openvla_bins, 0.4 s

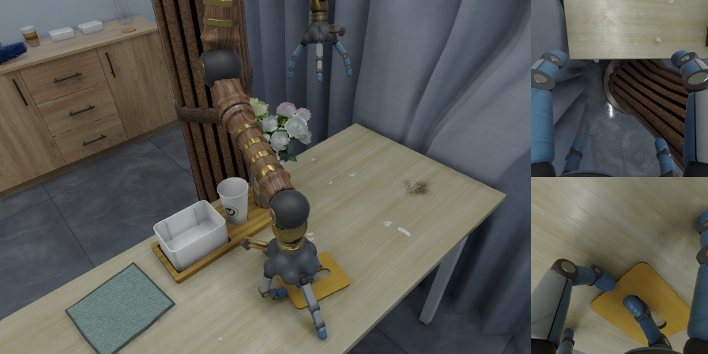R 65 284 919, 6 77 63, 89 -33 32, 26, tips 0 -22 161, 137 0 165, 0 23 162, -136 0 165. L 202 -390 1377, 6 92 38, -13 38 -91, 195, tips 0 110 179, 110 0 179, 0 -110 179, -110 0 179. Base. Camera 806, -6 -77 -63

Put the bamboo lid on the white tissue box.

128 127 128 128 128 128 14 128 128 128 126 128 129 128 127 128 131 128 130 128 128 128 128 128 128 255 128 128 128 128 128 128 128 128 128 128 128 128 128 128 128
